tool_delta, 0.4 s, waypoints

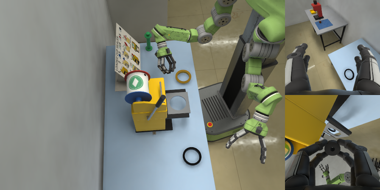R 67 1389 931, 21 53 -82, 79 40 47, 24, tips 18 -20 146, 18 20 146, -18 19 146, -18 -18 146. L 363 1136 329, -37 59 -72, -89 0 45, 126, tips 18 74 147, 18 -74 147, -18 -74 147, -18 74 147. Base. Camera 1667, -6 87 48, 100 7 0

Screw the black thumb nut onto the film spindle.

R512404457519472528484t500508497i500487496m500491497r500509497 L500500500500500500500m500500500 B500500500
